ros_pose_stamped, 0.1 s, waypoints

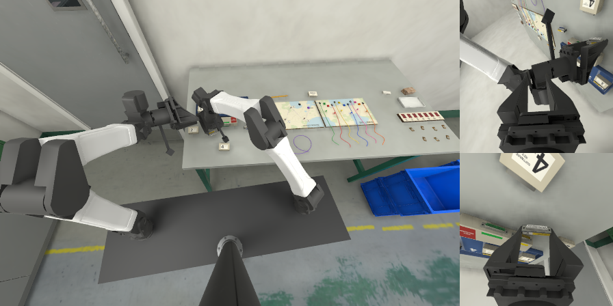R 483 11 33, 29 13 -95, -36 93 2, 54. L 411 70 225, 34 -91 -24, 32 35 -88, 36. Camera 16 -9 706, 44 -6 -89, -14 -99 0
right_pose: {position: {x: 0.4834, y: 0.0115, z: 0.0330}, orientation: {x: -0.177, y: 0.971, z: 0.040, w: 0.158}}
right_gripper: {position: 0.0539}
left_pose: {position: {x: 0.4108, y: 0.0704, z: 0.2246}, orientation: {x: 0.032, y: 0.786, z: -0.569, w: 0.241}}
left_gripper: {position: 0.0359}

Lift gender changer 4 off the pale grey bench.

right_pose: {position: {x: 0.4742, y: -0.0154, z: 0.0644}, orientation: {x: -0.008, y: 0.984, z: 0.065, w: 0.163}}
right_gripper: {position: 0.0442}
left_pose: {position: {x: 0.4107, y: 0.0704, z: 0.2245}, orientation: {x: 0.032, y: 0.786, z: -0.569, w: 0.241}}
